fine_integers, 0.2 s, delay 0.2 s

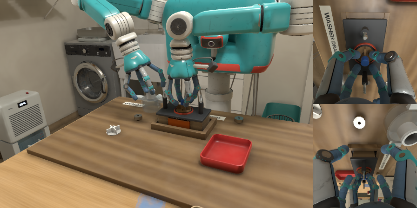R 452 -103 119, 0 39 -92, -70 66 28, 81, tips 0 -47 123, 48 0 123, 0 47 123, -47 0 123. L 457 15 102, 0 0 -100, 71 70 0, 28, tips 0 21 123, 21 0 123, 0 -21 123, -21 0 123. Base. Camera 1098 285 383, -80 -45 -38, -47 88 -7
45241,-10321,11920,-11115,27182,5526,8134,0,-4728,12309,4757,0,12291,0,4746,12305,-4727,0,12262,45652,1451,10165,-12164,-28965,-68,2808,0,2072,12346,2089,0,12305,0,-2076,12330,-2127,0,12332,0,0,0

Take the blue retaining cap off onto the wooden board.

45489,-6094,7946,-10839,26712,6428,8183,0,-4693,12304,4793,0,12291,0,4726,12276,-4738,0,12237,45663,1467,10110,-12158,-28968,-70,2864,0,2096,12355,2075,0,12315,0,-2077,12338,-2122,0,12360,15,0,0
